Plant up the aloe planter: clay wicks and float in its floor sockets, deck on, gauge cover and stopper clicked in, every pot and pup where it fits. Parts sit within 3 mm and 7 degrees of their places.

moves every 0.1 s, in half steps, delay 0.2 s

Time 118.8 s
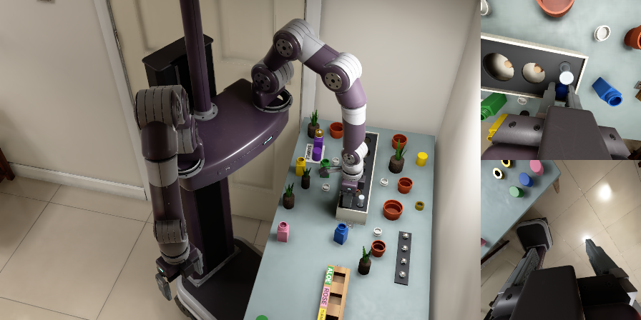C544 R449788433500600500428500430094e447670465 L572833533500600500472500404033e559708544

L496494502
L499470502
L499446502
L499434502500496500500
L500436500500492500530
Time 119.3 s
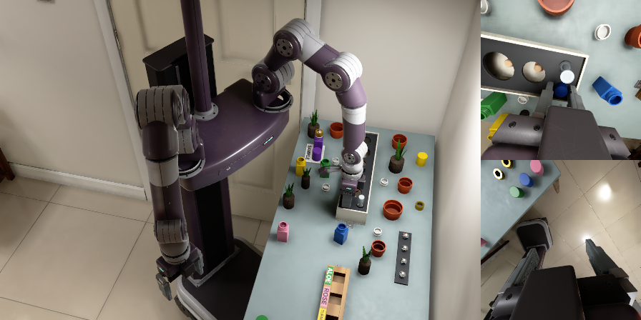C544 R449788433500600500428500430094e447669465 L572831533500600499472499404030e558706544

L504448493502480501500
L509462484502468501500
L512476475500464500500
L515484470499464502500
L516490468499462502500
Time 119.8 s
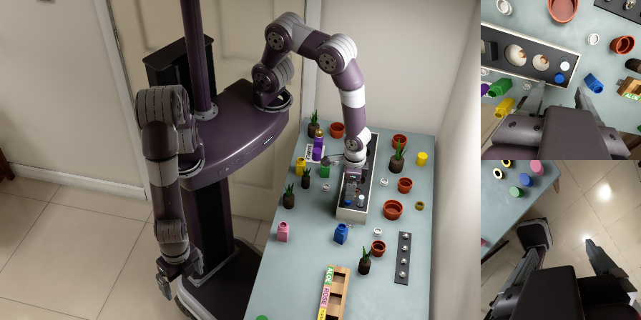C544 R449788433500600500428500430094e447669465 L573817531500600500486500401060e554694547

L517494466500462500500
L516498465500462500500
L516498465498464499500
L517500466498464499500
L517500466498464499500
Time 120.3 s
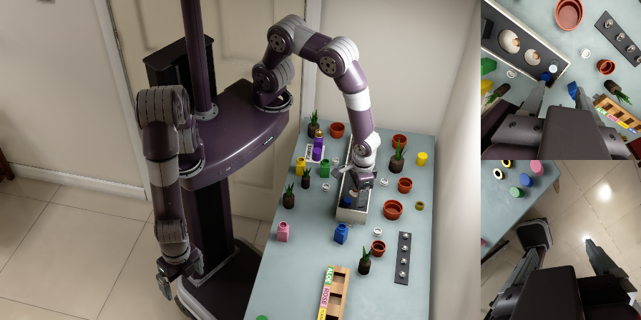C544 R449788433500600500428500430094e447669465 L577815522499600500520500402060e554695543

L516502465500462500500
L517502466500462500500
L517504466497464501500
L517504466497464501500
L515506467498462499500
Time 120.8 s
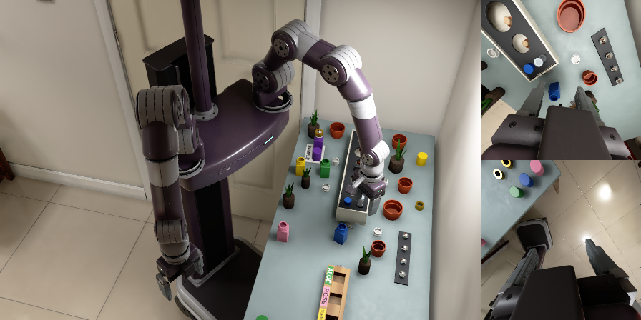C544 R449788433500600500428500430094e447669465 L581816514500600500549500413060e556698538

L516508468498462499500
L516510468500464500500
L516512468500464500500
L515514470498464499500
L514518471498462499500
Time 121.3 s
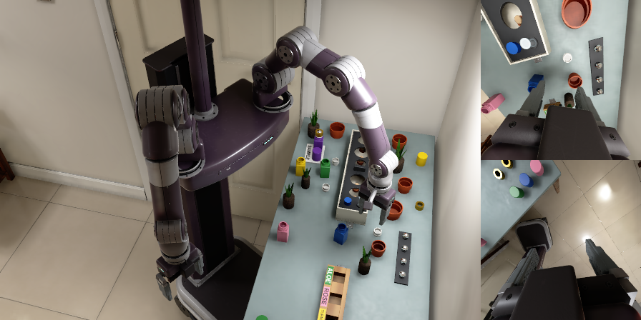C544 R449788433500600500428500430094e447669465 L586818503500600500577500437060e558704533

L513522473498462499500
L512528475498464499500
L509538480500474500500
L508546482500486500500
L506548490
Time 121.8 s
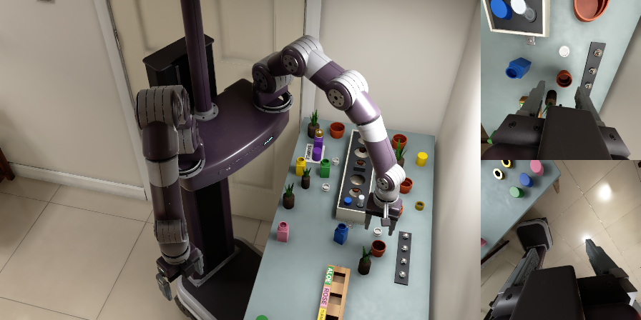C544 R449788433500600500428500430094e447669465 L590824495500600500594500466060e560712528

L502542497
L499524502
L499506502498500499500
hold
L501498503
